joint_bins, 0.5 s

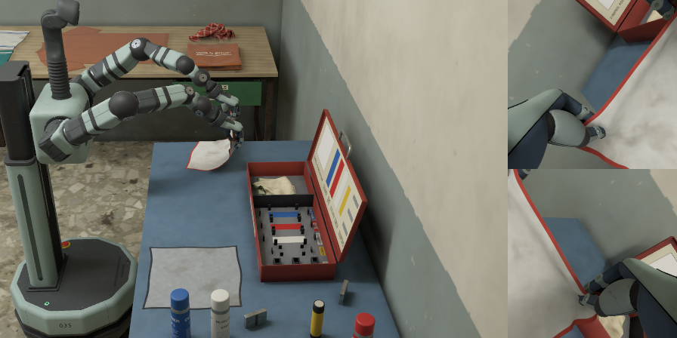R joints 129 18 51 75 44 -8 -37, 666 -124 107, 13 1 -99, 98 17 13, 0, tips 12 37 104, 19 41 105, 4 39 106, -10 38 102. L joints 126 10 57 70 49 -6 -34, 666 62 110, 15 0 -99, -97 17 -15, 0, tips 10 -35 104, 18 -41 105, 2 -39 106, -11 -38 102. Torso joints 555. Base. Camera 556 -1992 1132, 8 85 -52, 100 -8 3

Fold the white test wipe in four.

120 125 122 103 116 112 109 0 128 128 128 128 128 128 128 128 128 128 128 128 123 113 126 107 132 123 132 0 128 128 128 128 128 128 128 128 128 128 128 128 128 128 128 128
